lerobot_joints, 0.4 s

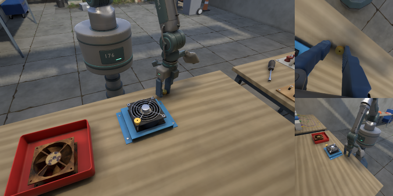R joints -18 50 104 0 26 1, 541 169 17, 0 0 -100, -29 96 0, 38. Torso joints 254. Camera 1027 -149 503, -67 30 -68, 40 92 1
{"j1.pos": -18.3, "j2.pos": 50.4, "j3.pos": 104.0, "j4.pos": -0.1, "j5.pos": 25.6, "j6.pos": 1.3, "grip.pos": 42, "t1.pos": 253.6}

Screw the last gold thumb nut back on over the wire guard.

{"j1.pos": -18.2, "j2.pos": 49.7, "j3.pos": 104.2, "j4.pos": -0.2, "j5.pos": 26.3, "j6.pos": -1.1, "grip.pos": 0, "t1.pos": 253.6}
